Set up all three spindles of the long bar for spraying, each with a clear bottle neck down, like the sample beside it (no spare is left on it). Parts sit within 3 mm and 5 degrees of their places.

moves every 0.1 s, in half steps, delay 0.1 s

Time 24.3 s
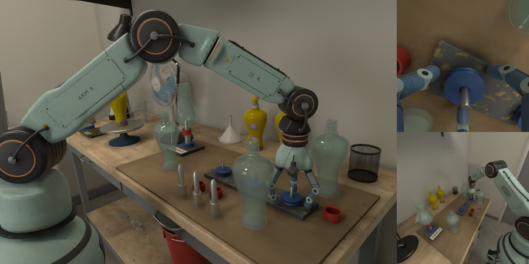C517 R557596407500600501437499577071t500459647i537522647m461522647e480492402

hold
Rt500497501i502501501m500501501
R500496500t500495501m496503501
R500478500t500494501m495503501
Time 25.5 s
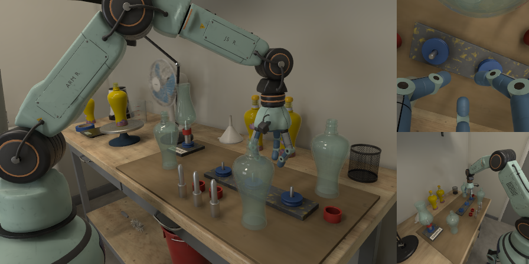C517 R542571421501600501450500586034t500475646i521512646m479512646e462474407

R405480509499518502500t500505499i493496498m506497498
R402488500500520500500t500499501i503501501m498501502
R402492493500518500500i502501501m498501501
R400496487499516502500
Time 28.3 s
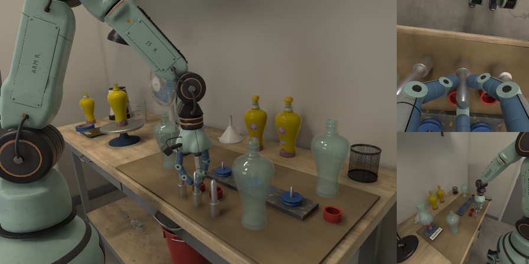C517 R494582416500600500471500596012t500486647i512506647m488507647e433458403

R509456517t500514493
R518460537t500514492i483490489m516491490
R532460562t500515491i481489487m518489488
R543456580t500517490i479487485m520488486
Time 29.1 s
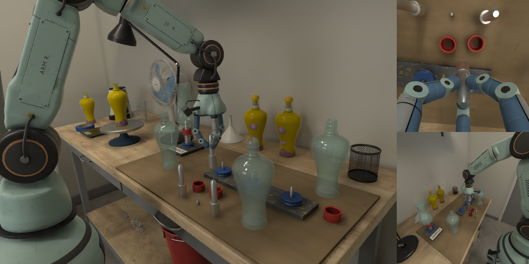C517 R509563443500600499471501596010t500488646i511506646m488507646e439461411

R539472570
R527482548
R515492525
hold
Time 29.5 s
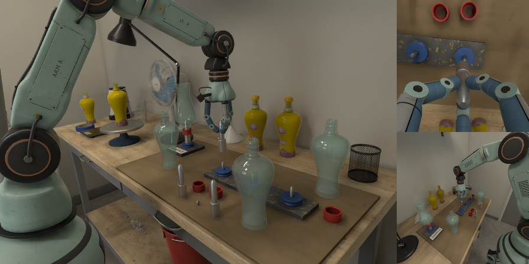C517 R515559454500600500471500596010t500488646i511506646m488507646e444465416

hold
hold
hold
R498524501501500502500
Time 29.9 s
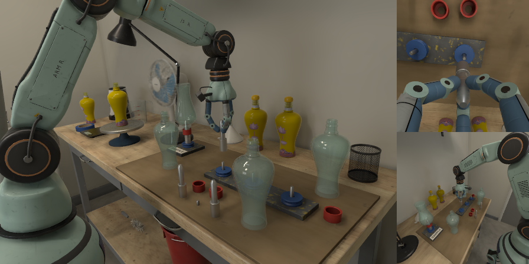C517 R515559455500600500471500596010t500488646i511506646m488507646e444465416

R495548503
R498546501
R498532499
R498524499
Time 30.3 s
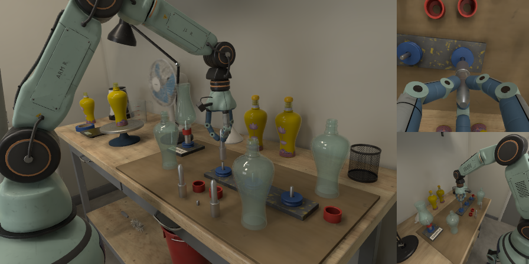C517 R515568455499600501471499596010t500488646i511506646m488507646e447467417

R500524500i478486484m522486484
R500528500
R500530500
R500524500
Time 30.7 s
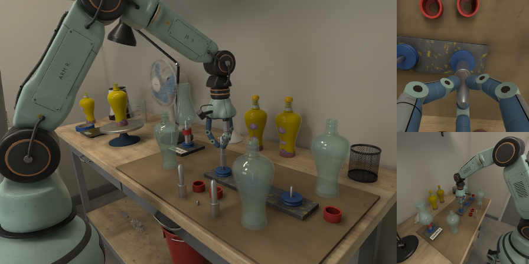C517 R515574455499600501471499596010t500488646i511506646m488507646e449468418

R500516500t500514493i483489489m517489489
Rt500505498i494496497m506496497
R500502500t500499500i501501500m499501500
Rt500497500i503502500m497502500
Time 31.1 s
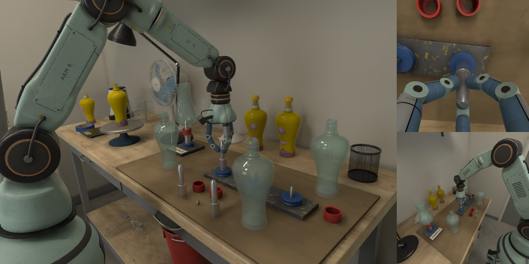C517 R515576455499600501471499596012t500486647i512507647m487508646e449469419

Rt500495500i504502500m496502500
Rt500491500i508505500m492504500
Ri507504500m494503500
Ri505503500
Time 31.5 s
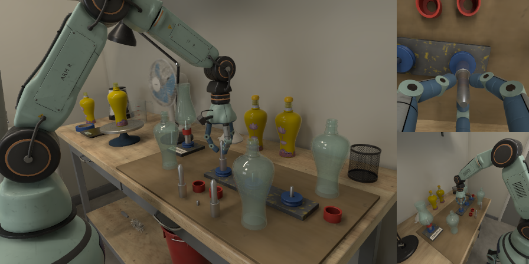C517 R515576455499600501471499596027t500478647i518511647m481511646e449469419

Ri502501500
hold
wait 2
R500476500t500498500i502501500m498501500
R500452500
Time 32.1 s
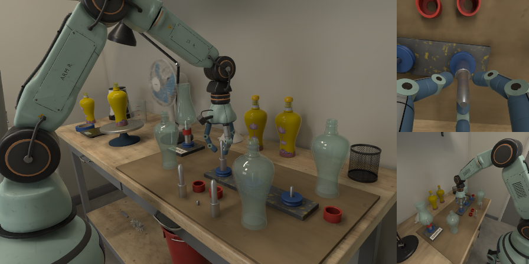C517 R515574455499600501471499596031t500476647i520512647m480512646e449469418

R498446499
R495454496
R479458487
R460466473
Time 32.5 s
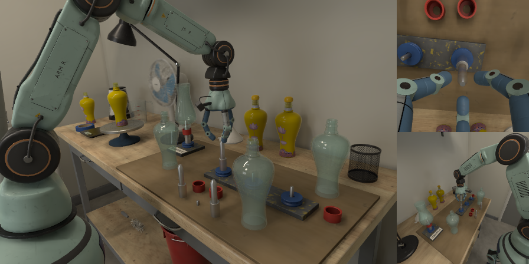C517 R513564454499600501471499596035t500475647i522513647m478513646e443465415

R439476459
R426488448
R424504442
R426520440498500499500
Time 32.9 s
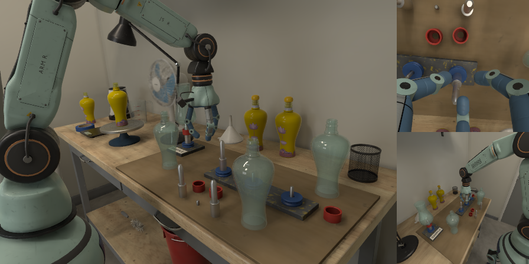C517 R498561443500600501471499596035t500475647i522513647m478513646e430457407

R430530441
R436532443
R449528453
R466522469
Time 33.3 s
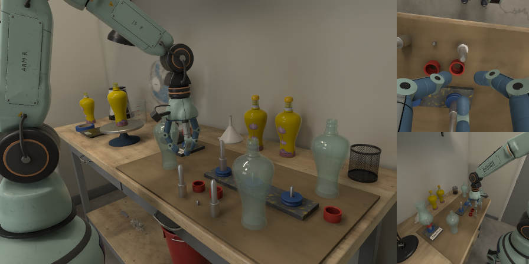C517 R484567431500600501471499596035t500475647i522513647m478513646e419454402

R484512485
hold
R500500500
hold
R500506500
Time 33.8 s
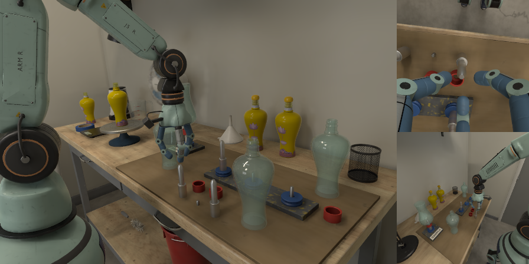C517 R482569429500600500471500596035t500475647i522513647m478513646e418454401

R502530499
R502552499t500505500i496498500m504498500
R502558499
R501550498t500505500i496498500
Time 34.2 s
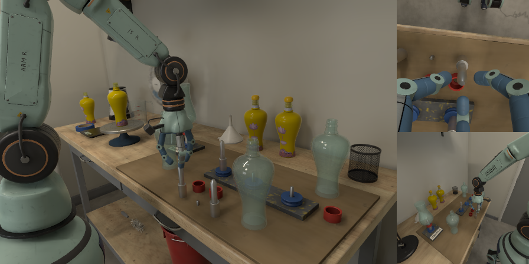C517 R482577429500600500471500596032t500477647i521512647m479512646e425456404

R500532500t500505500i495497500m504498500
R500518500t500505500m504498500
R498508499t500505500i496497500m504498500
Rt500505500i495497500m504497500
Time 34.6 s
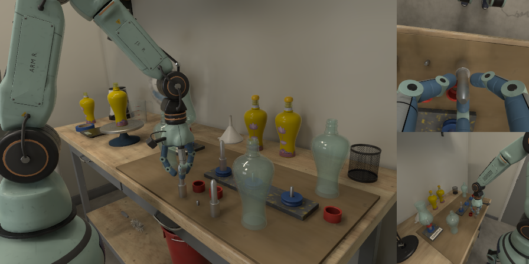C517 R483583429500600500471500596022t500482647i516509647m483510646e428457405

R500500500t500505500i495497500m504497500
Rt500505500i495497500m504497500
R500498500t500504498i495497497m504497498
R500480500t500510494i486492491m513492492
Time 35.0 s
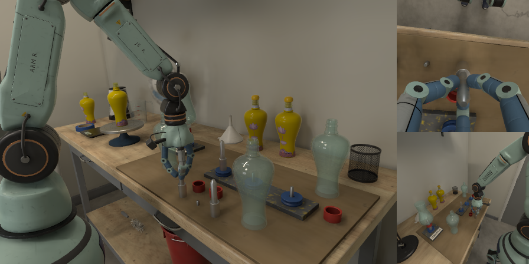C517 R482583429500600500471500596013t500487647i512507648m486508647e428457405

R502462501t500516490i479488485m521488486
R516458503i481489487m520489487
R536462505t500517490i479488485m522488485
R563464506i478488485m522487484
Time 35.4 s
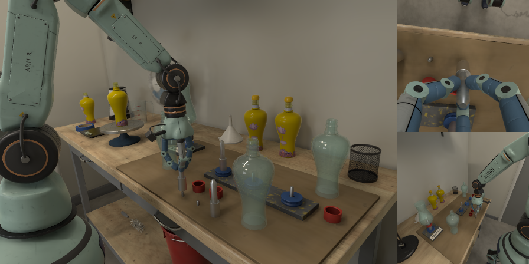C517 R485576429500600500471500596010t500488646i511506646m487508646e425456404

R584462506
R596462506498500499500t500517490
R601466505
R601470505
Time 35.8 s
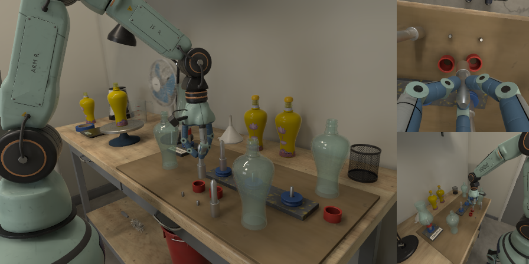C517 R503568430499600499471500596010t500488646i511506646m488508646e435459407

R603472504
R601472503
R598472502
R577478502
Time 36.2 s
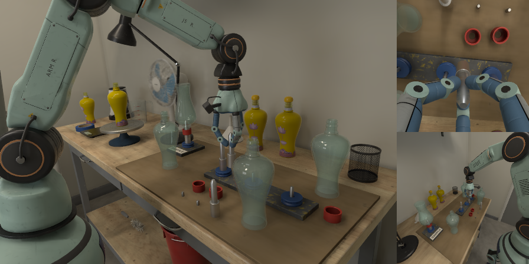C517 R525561431499600499471500596010t500488646i511506646m488508646e450467409

R556486502
R529494502
hold
R500498500
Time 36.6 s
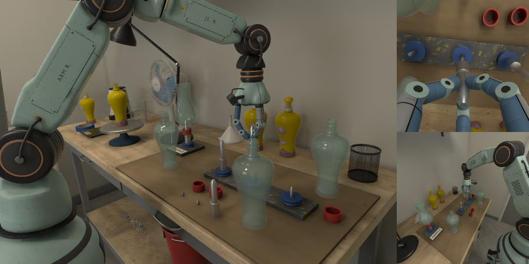C517 R535559431499600499471501596010t500488646i511506646m488508646e455470410

hold
R500504500501500498500
R501526498502500499500
R501546496504500499500
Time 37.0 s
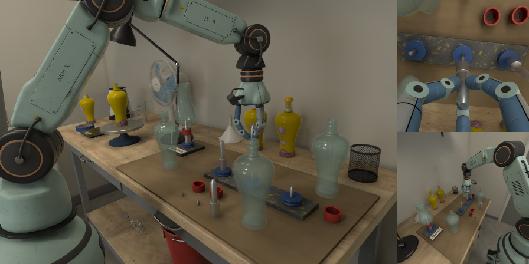C517 R535559431500600499471501596010t500488646i511506646m488508646e455470410

R501546498502500499500
R500534500
R498526499
R500522500
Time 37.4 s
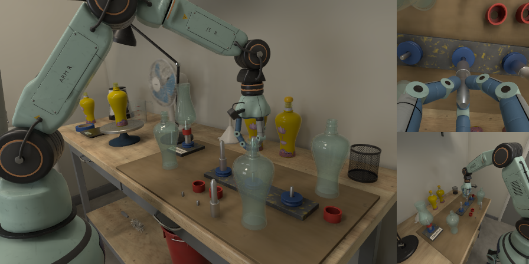C517 R536569431501600501471499596010t500488646i511506646m488508646e457472410

R500526500
R500530500
R500526500
R500516500t500513493i483492489m517489489
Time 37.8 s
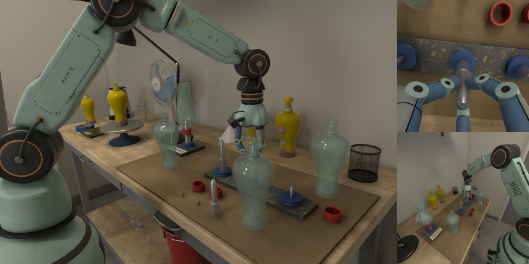C517 R536574431501600501471499596010t500488646i511506646m488508646e459473411

R500506500t500504498i494497497m506496497
R500502500t500499500i501500500m499500500
Rt500497500i503501500m497502500
Rt500495500i504502500m496502500
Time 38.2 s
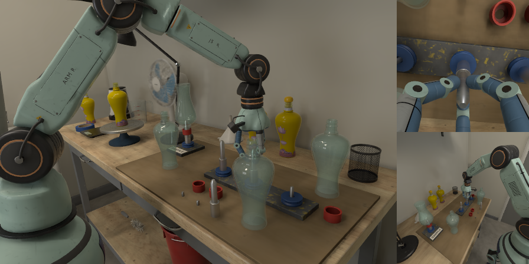C517 R536576431501600501471499596014t500486646i513507646m486509646e460474411

Rt500490500i508505500m492504500
Rm494503500
Rt500495500m497502500
Ri502501500
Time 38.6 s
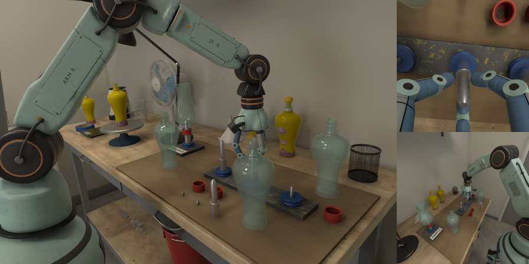C517 R536576431501600501471499596030t500477646i520511646m480512646e460474411

hold
hold
R500476500t500498500i502501500m498501500
R500452500
R498444499
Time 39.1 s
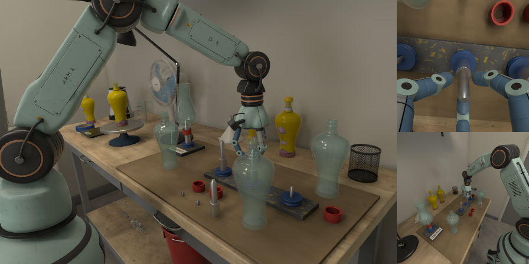C517 R536571431501600501471499596033t500476646i521512646m479513646e458472410

R493452496
R475458484
R455466470
R434476457
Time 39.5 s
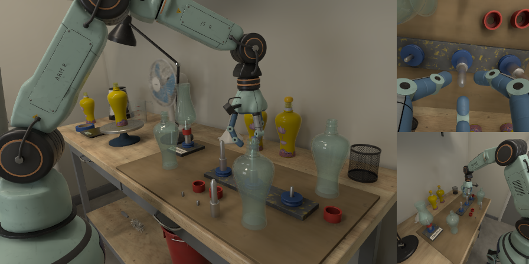C517 R530562427501600501471499596035t500475646i522512646m478513646e450467408

R424490448499500502500
R425506442
R431518438
R439526434498500501500
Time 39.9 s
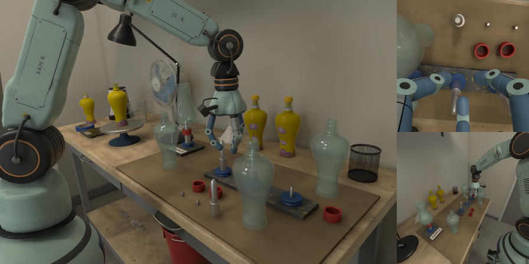C517 R514562415501600501471499596035t500475646i522512646m478513646e437459403

R447532434
R462530447
R478526462
R491514481499500502500
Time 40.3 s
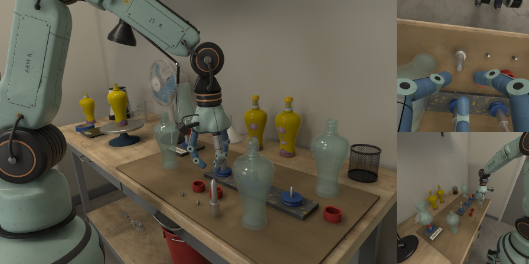C517 R506569403501600501471500596035t500475646i522512646m478513646e433457400

hold
R500500500
hold
R500506500
R502528499
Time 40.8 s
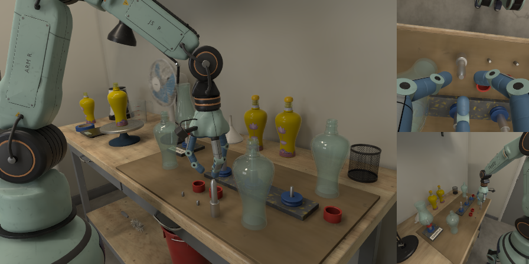C517 R505569403500600500471500596035t500475646i522512646m478513646e433458400

R505552497498500501500t500504500i496498500m503498500
R502558499
R500550500m503498500
R498534499t500504500i496498500m503498500
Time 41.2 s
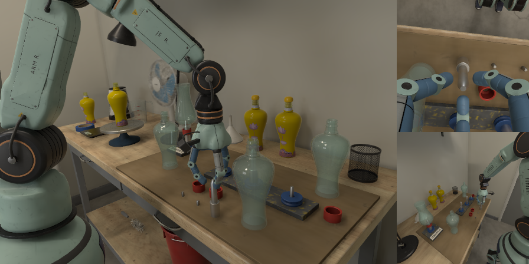C517 R506580402499600499471500596029t500478646i519511646m480512646e441460401

R500518500t500504500i496498500m503498500
R500508500i496498500m503498500
Rt500504500i496498500m504498500
R500500500t500504500i496498500
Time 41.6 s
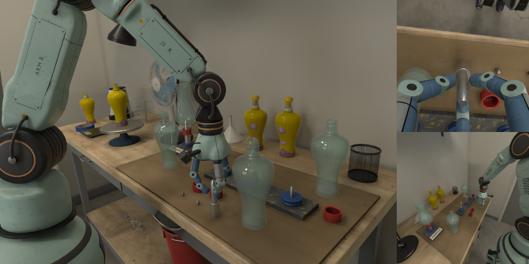C517 R506583402499600499471500596020t500482646i515509646m483510646e442461401

Ri496498500m504498500
Rt500504500i496498500m504498500
Rt500504500i499500500m504498500
Rt500503499i495497498m504498498
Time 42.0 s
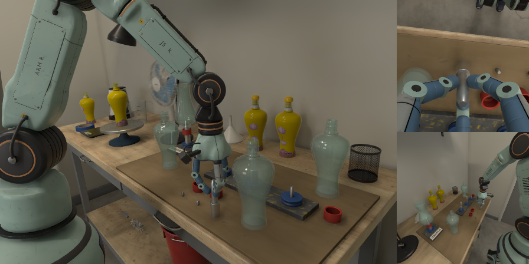C517 R506583402499600499471500596013t500486647i512507647m487508647e442461401

Rt500509495i486492491m513492492
Rt500515491i479487485m519488486
Rt500512493i483490489m515491490
hold
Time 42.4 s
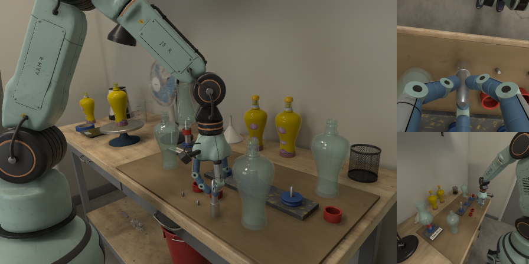C517 R506583402499600499471500596010t500487646i511506646m488507646e442461401

hold
R500470500i484491490m515491491
R501436502
R507412511501498498500t500512493m516490490
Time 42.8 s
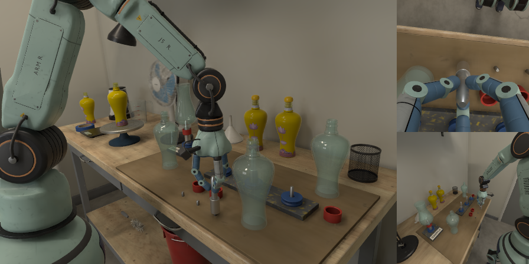C517 R506577402500600499471500596010t500487646i511506646m488507646e438459400

R518404522500496500500t500514492i482490488m517490489
R540414539500494500500t500515491i480489486m519488487
R562436552500494500500t500517491i478488485m521487486
R585460544502492501500
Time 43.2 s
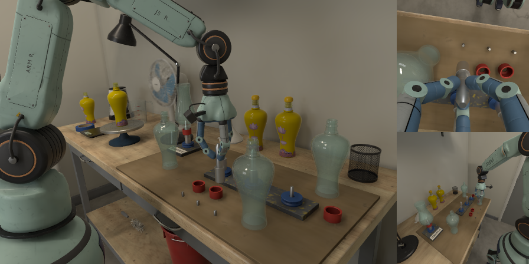C517 R514559410500600499467501594010t500488645i511506646m488507646e435458401

R600480530502492501500m521487485
R608492507500492500500
R610498489501492498500
R609506478502494499500
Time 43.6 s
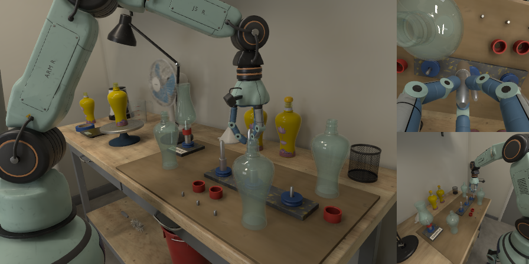C517 R537556413500600500461500592010t500488646i511506646m488507645e454468403

R604510473501494498500
R585512475
R560512482
R530508492
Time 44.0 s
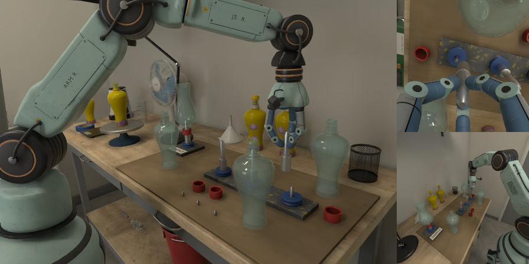C517 R555558408499600500459500591010t500488646i510506646m488507645e469480402

R509504497501500498500
hold
R500498500
R500502500
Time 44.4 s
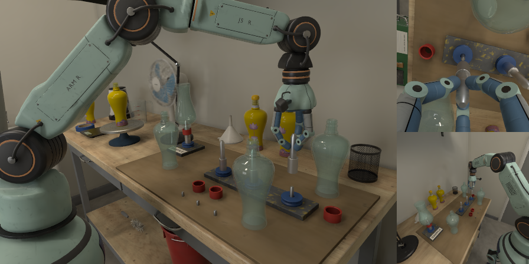C517 R556559407500600500459500591010t500488646i510506646m488507645e470481401

R499528502
R499550502498500499500
R500548500
R500536500
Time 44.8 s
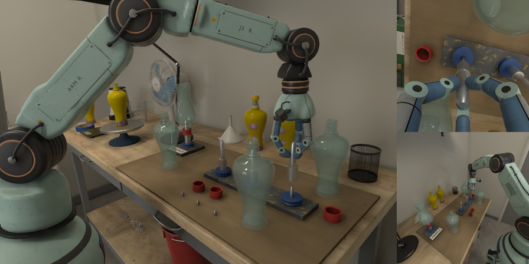C517 R556567408500600499459501591010t500488646i510506646m488507645e472482402

R500526500
R500524500
R500526500
R500530500
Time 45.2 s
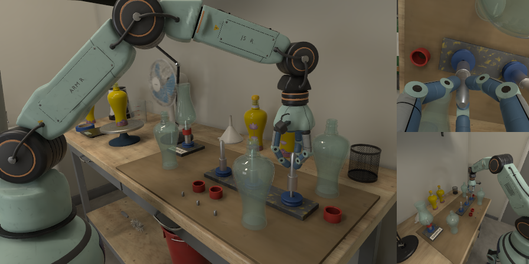C517 R556573408500600499459501591010t500488646i510506646m488507645e473484402

R500524500
R500516500t500513493i484491490m516490490
R500508500t500504498i494497497m506496497
Rt500499500i501500500m499500500
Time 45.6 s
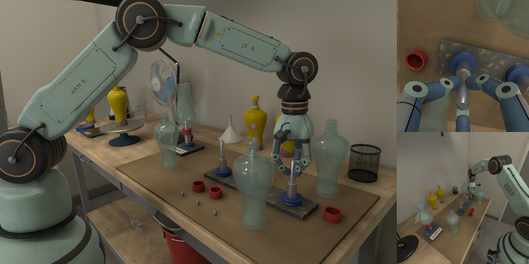C517 R556576408501600499459501591011t500487646i511506646m488507646e474485402

Rt500497500i503502500m497502500
Rt500495500i504502500m496502500
Rt500491500i508505500m493504500
hold
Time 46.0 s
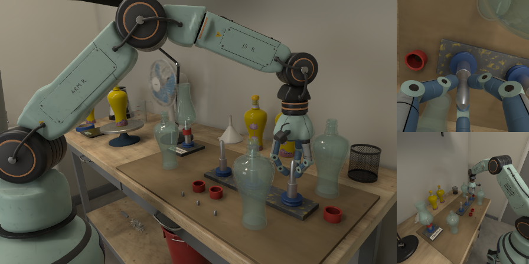C517 R556577407500600499459501591021t500482646i515509646m484510646e474485402

Rt500495501i505503501m496502501
hold
hold
R500472500t500487500i511506500m489506500
R500446500
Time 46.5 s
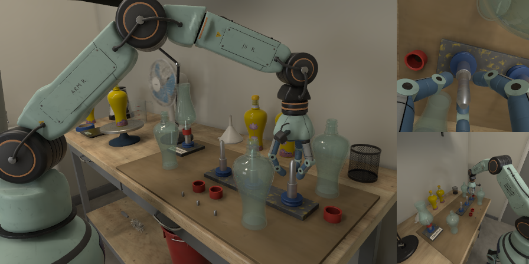C517 R556576407500600499459501591031t500477647i520512647m480512647e473484402

R501444496i510506500
R505458489i505503500m495503500
R519480466
R532504441
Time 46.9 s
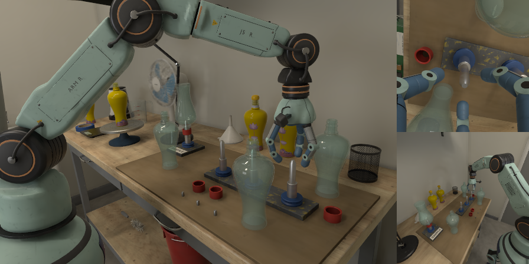C517 R557565406501600499459501591056t500464647i531518647m469518647e473483400

R546534430
R551558434
R553574455
R552580478
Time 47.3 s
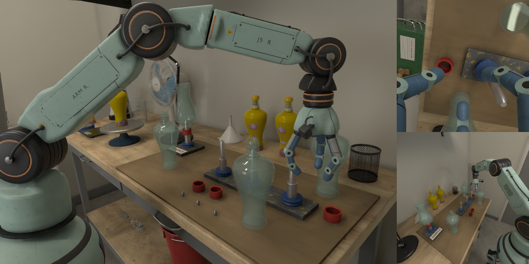C517 R567574392500600500459500591057t500464647i531518647m468518647e483496394

R544572499
R534554510
R518528510
hold
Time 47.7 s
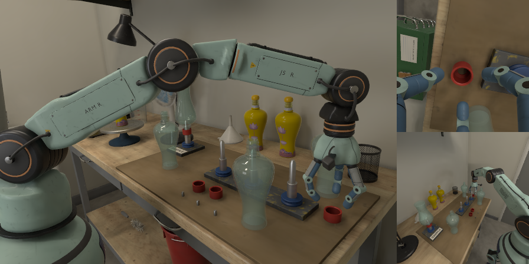C517 R575587391500600499459501591057t500464647i531518647m468518647e489508394

hold
hold
R500526500502500501500
R498550499t500506500i495497500m505497500
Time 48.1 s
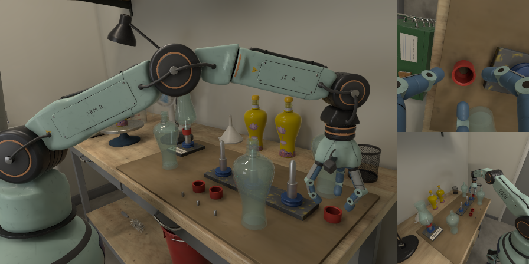C517 R576588392501600499459501591057t500464647i531518647m468518647e490510394

R498548499502500501500t500512500i489494500m510494500
R498532499t500512500m510494500
R500516500t500502500i498499500m502499500
R500506500t500506498i492495497m508495497
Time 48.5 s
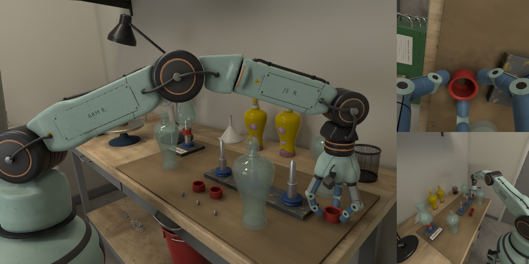C517 R575598391500600501459499591037t500475647i523513647m477513647e491512393

Rt500512495i484490492m516491492
Rt500520491i475485486m525486486
Ri477487487m524487487
Rm523487488
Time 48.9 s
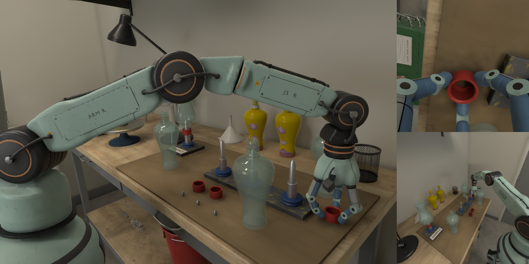C517 R575598391500600501459499591033t500476646i521512646m479512645e491512393

R500496500t500518492
R498476499
R494452498
R484430497
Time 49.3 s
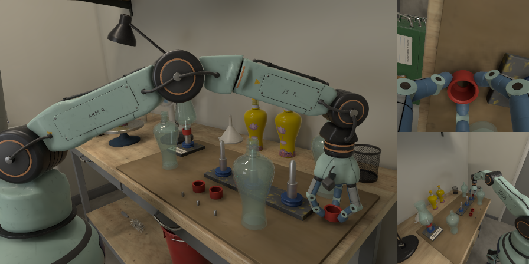C517 R575594391500600501459499591032t500476646i521512646m479512645e490509393

R473418498
R467412505
R464414514
R464420529
